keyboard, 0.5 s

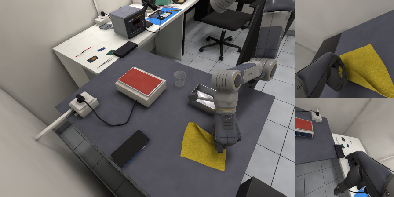R 48 311 962, 0 100 0, -99 0 -10, 96, tips 15 -12 123, 21 106 124, 4 106 125, -13 107 122, -28 104 102. L 179 561 232, 0 100 -2, 5 2 100, 0, tips 18 -40 106, 19 -54 107, 6 -45 62, -10 -43 56, -22 -42 51. Camera 570, -10 76 64, 99 13 0

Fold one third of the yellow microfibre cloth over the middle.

L> d10 r3 s13 q23 thumb 0 -1 0
